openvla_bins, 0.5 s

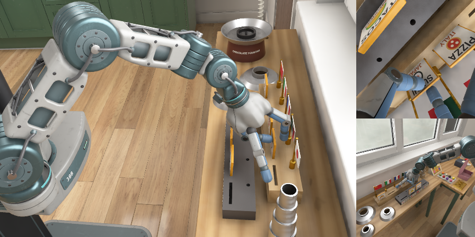R 226 56 896, 55 63 55, 83 -33 -45, 15, tips 0 7 146, 124 0 137, 0 41 157, -129 0 133. Camera 729, -10 -76 -65

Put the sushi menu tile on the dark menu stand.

129 129 130 128 128 128 15 128 128 128 128 128 128 128 123 128 128 128 128
